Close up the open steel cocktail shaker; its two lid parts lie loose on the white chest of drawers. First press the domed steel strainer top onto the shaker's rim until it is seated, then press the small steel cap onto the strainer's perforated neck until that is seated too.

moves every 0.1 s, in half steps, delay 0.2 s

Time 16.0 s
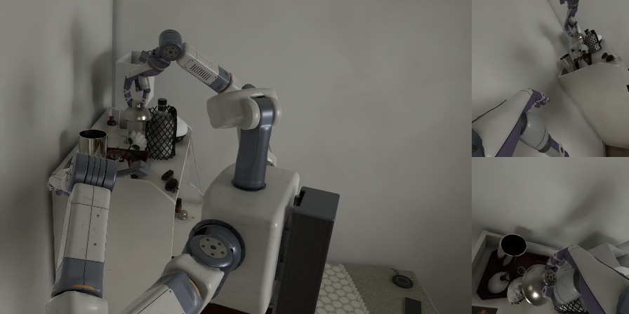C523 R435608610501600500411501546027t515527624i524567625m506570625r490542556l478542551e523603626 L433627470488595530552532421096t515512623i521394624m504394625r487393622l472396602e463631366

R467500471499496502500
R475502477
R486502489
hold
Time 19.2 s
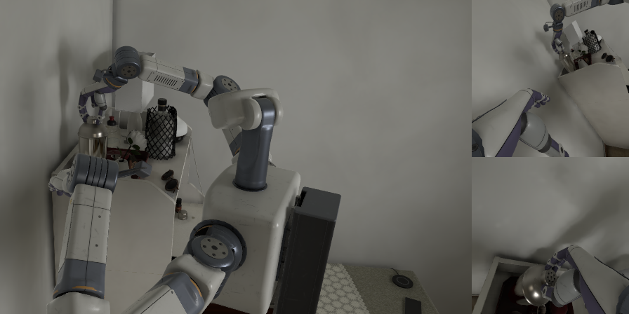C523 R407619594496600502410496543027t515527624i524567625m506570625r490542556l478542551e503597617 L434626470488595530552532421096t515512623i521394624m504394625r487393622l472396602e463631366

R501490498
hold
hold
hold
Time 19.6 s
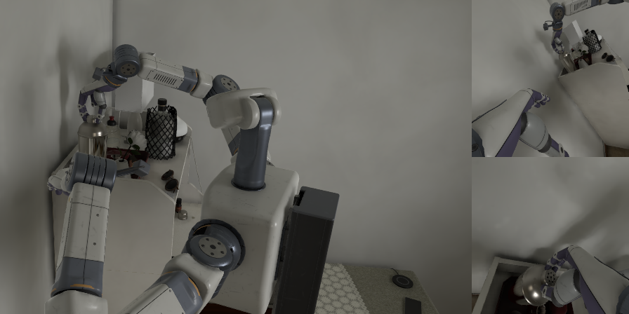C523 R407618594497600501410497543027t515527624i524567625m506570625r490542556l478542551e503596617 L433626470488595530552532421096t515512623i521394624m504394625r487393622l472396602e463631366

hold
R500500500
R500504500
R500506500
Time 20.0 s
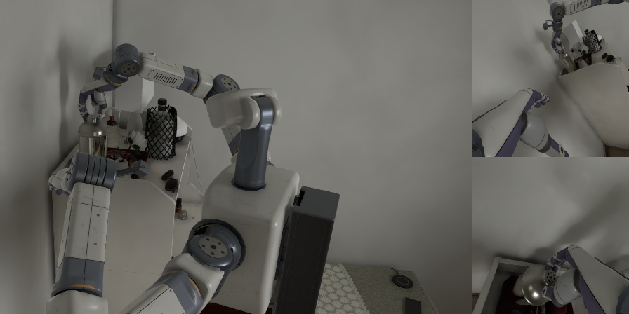C523 R407618594497600501410497543027t515527624i524567625m506570625r490542556l478542551e503596617 L433626470488595530552532421096t515512623i521394624m504394625r487393622l472396602e463630366

R500506500
hold
hold
R502502501
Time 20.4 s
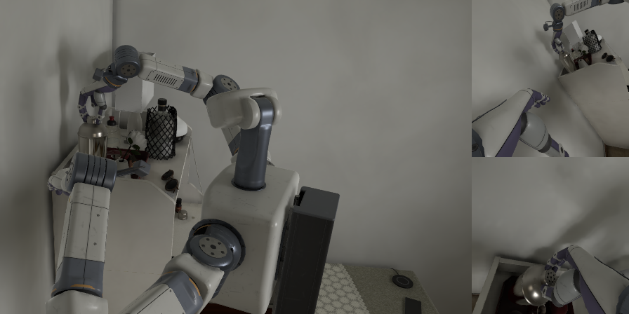C523 R407619594497600501410497543027t515527624i524567625m506570625r490542556l478542551e503596617 L433626470488595530552532421096t515512623i521394624m504394625r487393622l472396602e463630366

Rt501515496i499492498m500494498r500501500
Rt500505499i500497499m500498499
R500502500t500499500i500501500m500501500r500499500
Rt500497500i500503500m500503500r500499500
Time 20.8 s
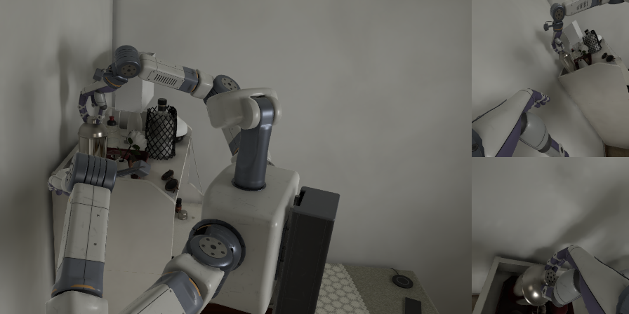C523 R407619594497600501410497543027t515527624i524567625m506570625r490542556l478542551e503596617 L433626470488595530552532421096t515512623i521394624m504394625r487393622l472396602e463630366

Rt500495500i500505500m500505500
Rt500483500i500518500m500516500r500500503l501498502
Ri500515500m500515500r500499504l501497503
Rt500489500i500510500m500508500r500499507l500499504
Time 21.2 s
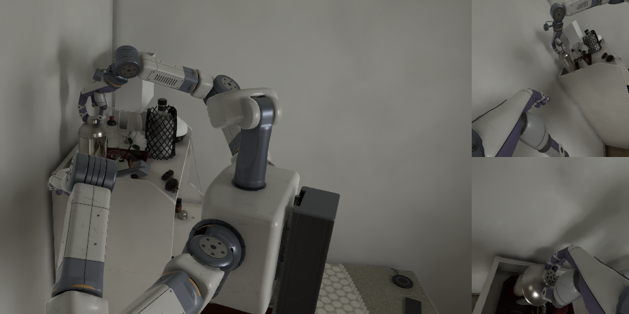C523 R407619594497600501410497543033t515523624i524570625m506573625r490542556l478542551e503596617 L433626470488595530552532421096t515512623i521394624m504394625r487393622l472396602e463631366

Rt500497500l500499503
Rr500500504l500500502
R500498500m500499500r500500502l500500502
R500482500r500500502e495500496
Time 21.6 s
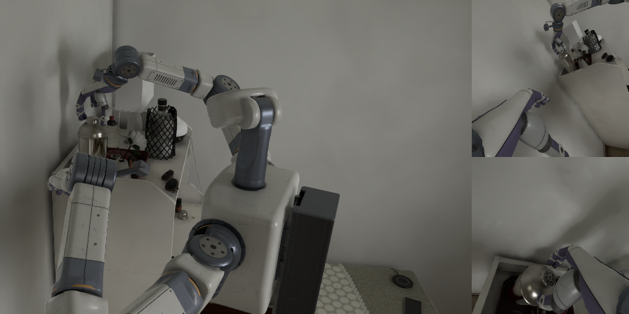C523 R407619594497600501410497543061t515509624i524585625m506585625r490540563l478540555e503596617 L433626470488595530552532421096t515512623i521394624m504394625r487393622l472396602e463631366

R505462504r500500502l501500502
R520448516l501500502
R544446532500502500500
R570464553500506500500l500500502
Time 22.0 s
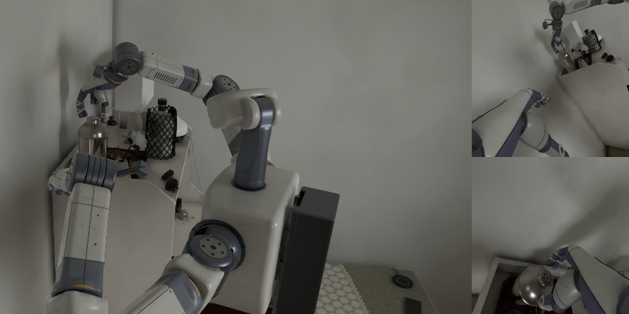C523 R408616594497600501410497542061t515509624i524585626m506585625r490540565l478539557e503596617 L433626470488595530552532421096t515512623i521394624m504394625r487393622l472396602e463631366

R589488568498508499500
R599500575498508499500e579536542
R600502577500508497500e579542539
R597502574500506497500e576544532
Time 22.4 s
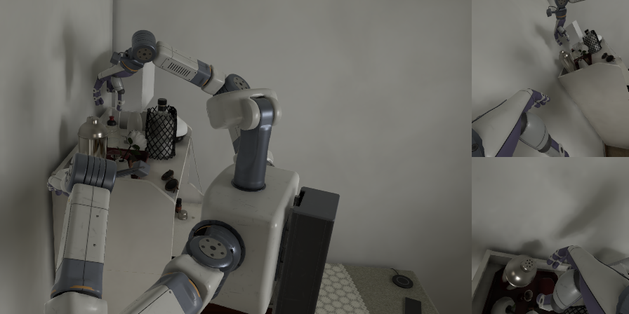C523 R420608603497600501411497546061t515509624i524585626m506585625r490540566l479539559e513596621 L433626470488595530552532421096t515512623i521394624m504394625r487393622l472396602e463631366

R597502571500506497500e576544527
R598506573500508497500e574548523
R599510575500508497500e569552519
R597522574500508497500
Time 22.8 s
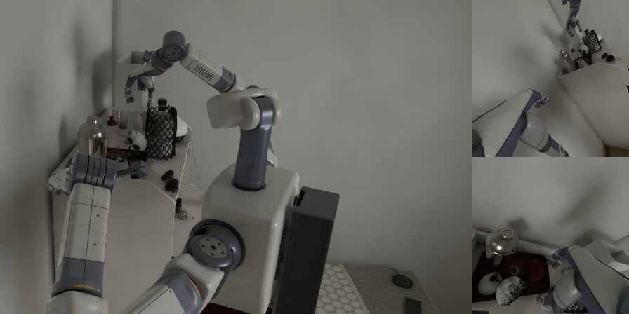C523 R441609619498600501413498550061t515509624i524585626m506585625r490540566l478539560e530605628 L433626470488595530552532421096t515512623i521394624m504394625r487393622l472396602e463631366

R592534570500508497500
R587550564498508499500
R582564560497508500500
R578580556496508502500
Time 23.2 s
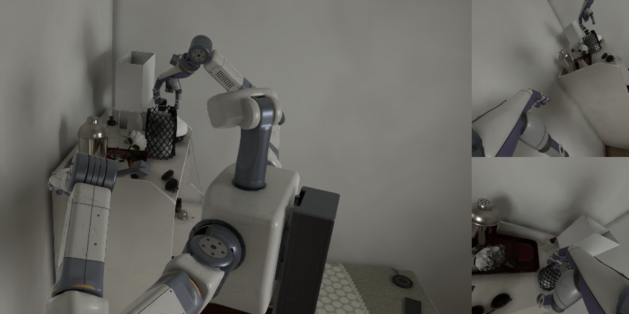C523 R461613634499600500417499555061t515509624i524585626m506585625r490540566l478539560e545618632 L433626470488595530552532421096t515512623i521394624m504394625r487393622l472396602e463631366

R569590552496508502500
R564596548497508500500
R561598543497508500500
R557600540498508503500e560584466
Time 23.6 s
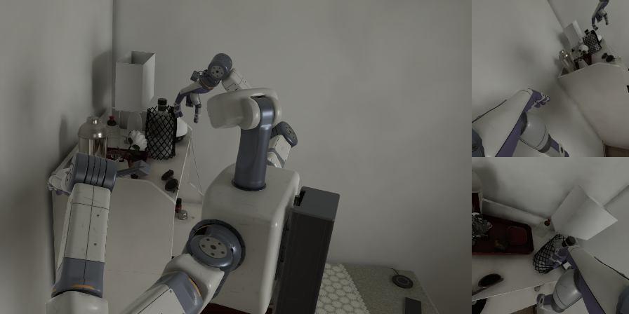C523 R477629646498600498420500560061t515509624i524585626m506585625r490540566l478539560e558637631 L433626470488595530552532421096t515512623i521394624m504394625r487393622l472396602e463631366

R555602541498508503500
R551604542497510500500
R545606540497512500500
R537610540498516503500
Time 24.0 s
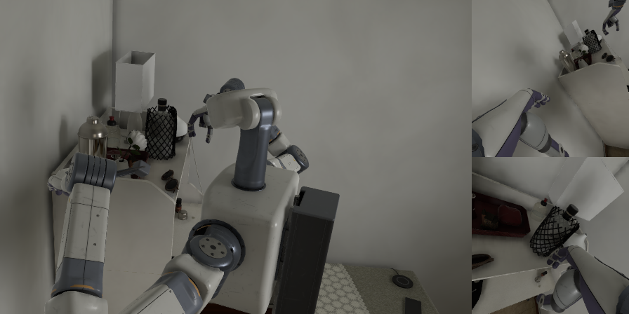C523 R489649655496600496423500564061t515509624i524585626m506585625r490540566l478539560e570655624 L433626470488595530552532421096t515512623i521394624m504394625r487393622l472396602e463631366

R531614538499522504500e541554451
R527616534499526504500e536544455
R521614532499528502500
R517616534499528502500
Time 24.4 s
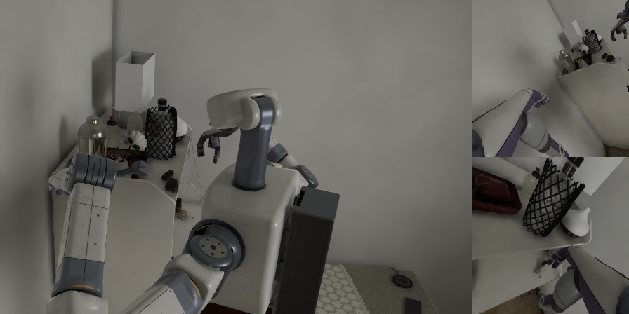C523 R497672663494600494431500573061t515509624i524585626m506585625r490540566l478539560e579668615 L433626470488595530552532421096t515512623i521394624m504394625r487393622l472396602e463631366

R512618533499526504500
R514618531499526504500
R514618531499526504500e503532474
R514618531500528503500
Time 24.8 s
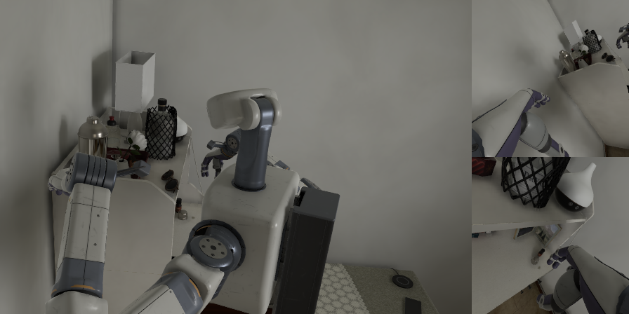C523 R501697670491599494447500585061t515509624i524585626m506585625r490540566l478539560e583676608 L433626470488595530552532421096t515512623i521394624m504394625r487393622l472396602e463631366

R512618533500528503500
R507618536499526504500
R500614538498526503500
R479596542499530502500
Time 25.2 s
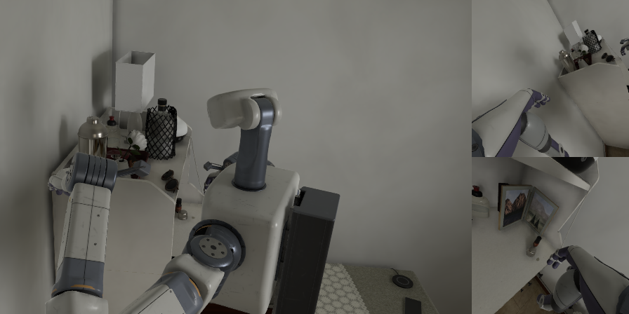C523 R504721676487599496464500593061t515509624i524585626m506585625r490540566l478539560e582683603 L433626470488595530552532421096t515512623i521394624m504394625r487393622l472396602e463631366

R460576547502534501500
R444550548502538501500
R438530543500540500500
R439512538500536500500
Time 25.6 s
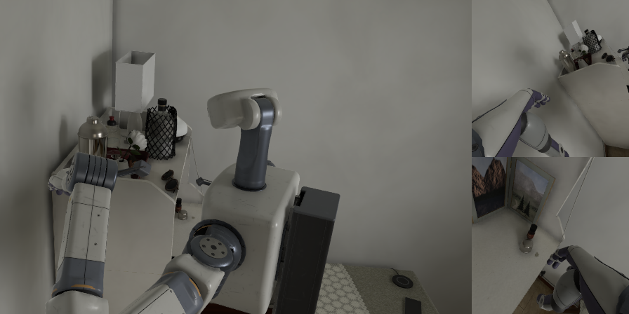C523 R500742685485599497484500599061t515509624i524584626m506585625r490540566l478539560e571692604 L434626470488595530552532421096t515512623i521394624m504394625r487393622l472396602e463631366

R443504534501534498500
R452500528503528500500
R459500523502524501500
R466502517500520500500
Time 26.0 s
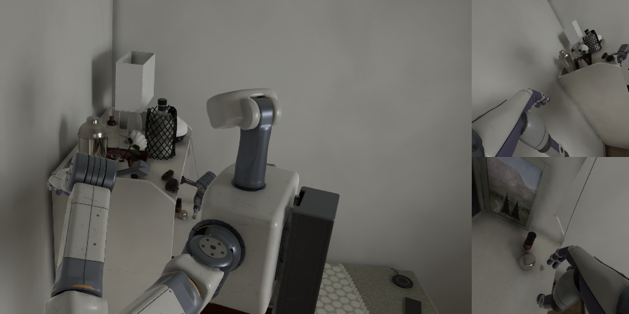C523 R488746693485599501510501599061t515509624i524584626m506585625r490540566l478539560e551696608 L433626470488595530552532421096t515512623i521394624m504394625r487393622l472396602e463631366

R473500515500516500500
R485500509
hold
hold
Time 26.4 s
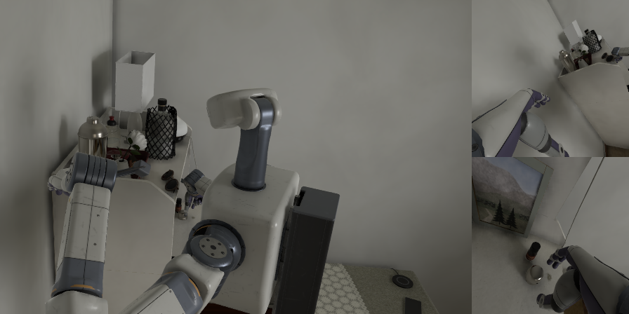C523 R480747698485599504525500597061t515509624i524584626m506585625r490540566l478539560e539697610 L433626470488595530552532421096t515512623i521394624m504394625r487393622l472396602e463631366

hold
R482510506498500493500t500503500i500499500m500499500
R466522514497500488500t501510500i499496500m500495500r500500498l500500498
R467528512495500483500t500504500i500498500m500498500r500500499l501500500
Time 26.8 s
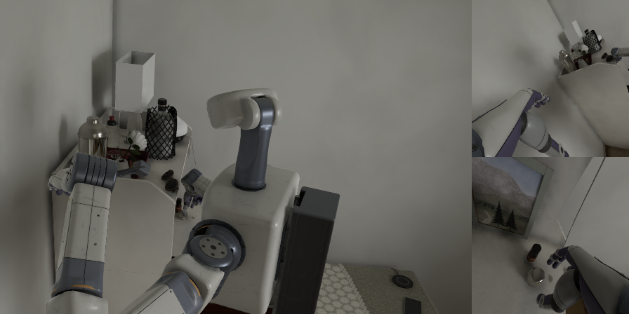C523 R480746698485599504526500597061t515509624i524584626m506585625r490540566l478539560e538697610 L433626470488595530552532421096t515512623i521394624m504394625r487393622l472396602e463631366

R482532506496500482500t501511499i499494499m500494499r500500498l501500498
R493526502497500485500t500496500i501500500m500501500r500500501l500500501
R500520500497500490500i500501500m500501500l500500501
R500510500499500494500
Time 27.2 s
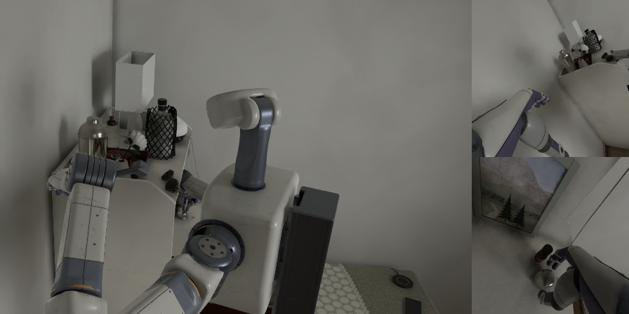C523 R475752700495600501526500597050t515516624i524581625m506581625r490540565l479539559e525694613 L433627470488595530552532421096t515512623i521394624m504394625r487393622l472396602e463631366

hold
hold
hold
hold
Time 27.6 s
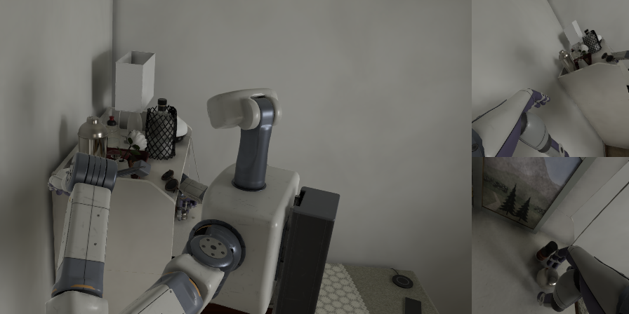C523 R475755700500600500526500597055t515512624i524582625m506582625r490540566l479539560e522693613 L433626470488595530552532421096t515512623i521394624m504394625r487393622l472396602e463631366

Rt500506500i500495500m500495500
hold
Ri500495500m500495500
Rt500504500i500495500m500495500
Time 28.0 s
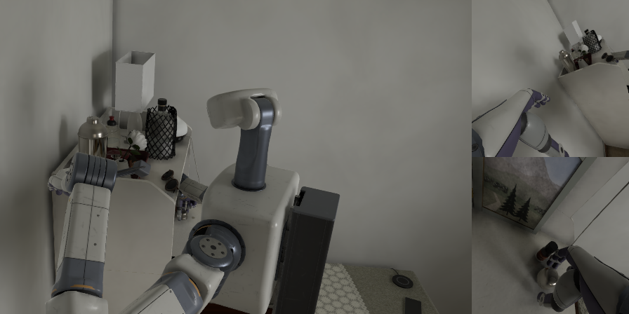C523 R475755700500600500526500597054t515513624i524581625m506581625r490540566l479539560e522693613 L433626470488595530552532421096t515512623i521394624m504394625r487393622l472396602e463631366

Rt500504500i500495500m500495500
Ri500495500m500495500
Rt500504500i500495500m500495500
Rt500499500i500495500m500501500
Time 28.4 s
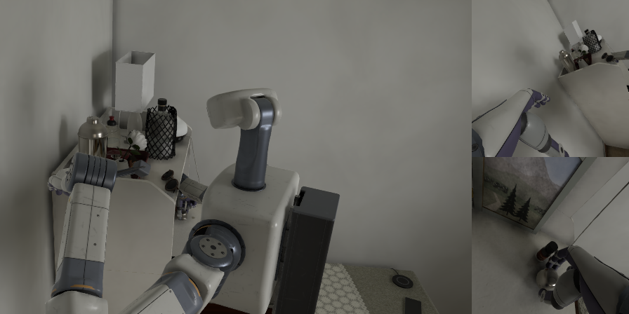C523 R475755700500600500526500597041t515519624i524574625m506574625r490540566l479539560e522693613 L433626470488595530552532421096t515512623i521394624m504394625r487393622l472396602e463631366

Rt500510498i500496499m500496498r500500499l500500499
Rt501521495i499492498m500491497r500500497l500500497
Rt502526493i499490497m500489496l501500497
Rt502524494r500500497
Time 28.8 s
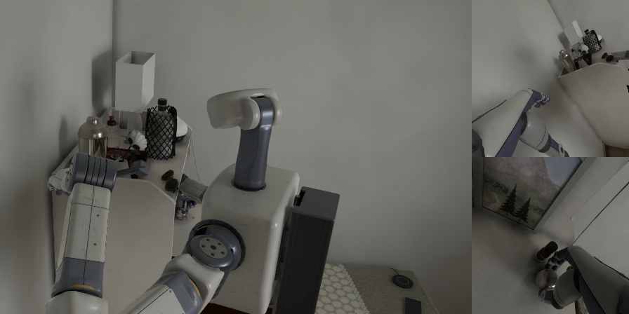C523 R475754700500600500526500597038t515519624i524571626m506572625r490540566l479539560e522693613 L433626470488595530552532421096t515512623i521394624m504394625r487393622l472396602e463631366

R501496498500500503500t502525493i498488497m500487496r500500497l501501498
R503488500503500510500l500500498
R511480496505500517500t502526493i498487497r500500497l500500498
R520476491505498522500m499487496r500500497l500500498
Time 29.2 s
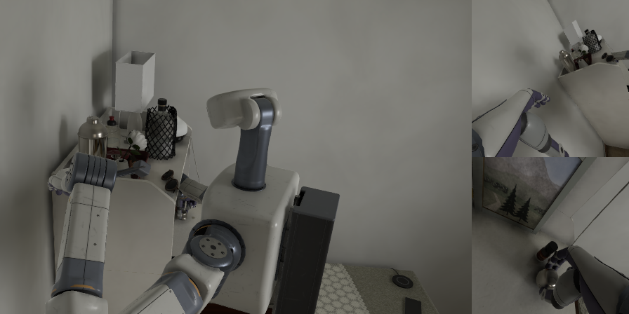C523 R475754700500600500526500597035t515521624i524571625m506572625r490540562l479540556e522693613 L433626470488595530552532421096t515512623i521394624m504394625r487393622l472396602e463631366

R539476480504488521500l500501498e600514487
R560478469501472511500t503527492m499486496r500501497l500501498
R576484458500462503500t503528492i498486497l500501498
R580486454500458500500
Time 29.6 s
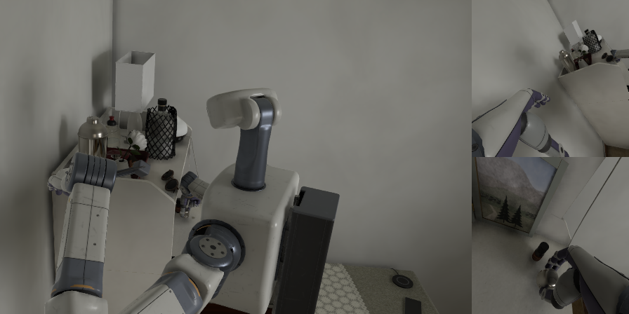C523 R478750698486599503523500597035t515521624i524571625m506572625r490540559l479540554e536696611 L433626470488595530552532421096t515512623i521394624m504394625r487393622l472396602e463631366

R577480451500458500500
R572468450500458500500r500501499l500501499
R558446452498460499500
R542418454500466497500
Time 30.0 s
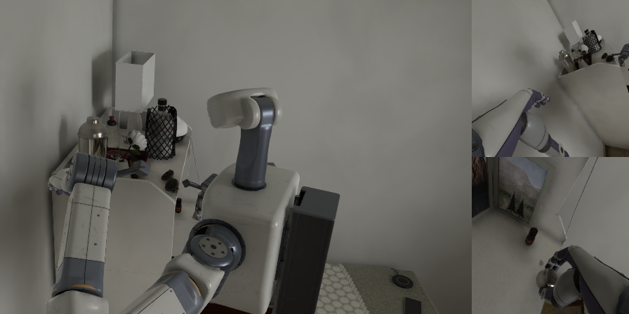C523 R494746689485599500495499600035t516521624i523571626m505571625r490541557l478541552e563694606 L433626470488595530552532421096t515512623i521394624m504394625r487393622l472396602e463631366

R522396456502472494500t501528491r499502499
R504386460502474494500
R492382465502474494500e526450518
R488382470501474493500
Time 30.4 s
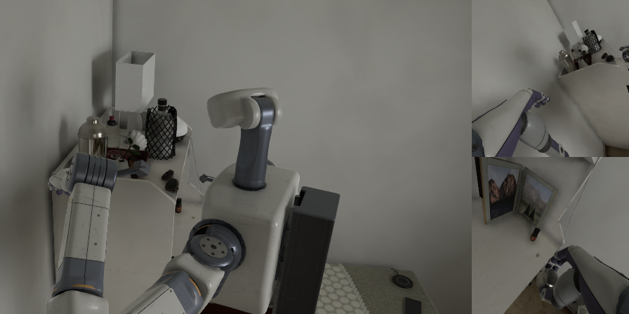C523 R503730679487599497470499595035t516521624i523571626m505571625r490542556l478542551e580685603 L433626470488595530552532421096t515512623i521394624m504394625r487393622l472396602e463631366

R488382470501474493500
R488382470502474494500
R488380470502474494500
R488382470502474494500
